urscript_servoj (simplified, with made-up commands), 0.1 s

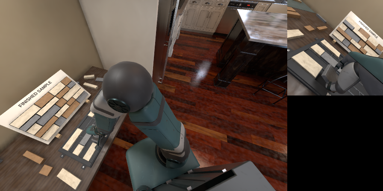R joints -54 22 139 -18 5, 294 356 884, -4 4 -100, 64 77 0, 22, tips 15 21 124, 15 72 125, 6 44 63. Torso joints 629. Base. Camera 10 149 1573, 57 -20 -80, -33 -94 0
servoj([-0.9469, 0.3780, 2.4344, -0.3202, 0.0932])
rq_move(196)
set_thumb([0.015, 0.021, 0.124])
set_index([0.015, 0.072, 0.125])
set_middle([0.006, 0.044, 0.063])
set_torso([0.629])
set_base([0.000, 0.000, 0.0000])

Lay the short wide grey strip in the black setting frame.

servoj([-0.9461, 0.3983, 2.4276, -0.3318, 0.0985])
rq_move(236)
set_thumb([0.016, 0.039, 0.120])
set_index([0.017, 0.055, 0.121])
set_middle([0.007, 0.044, 0.063])
set_base([0.000, 0.000, -0.0002])
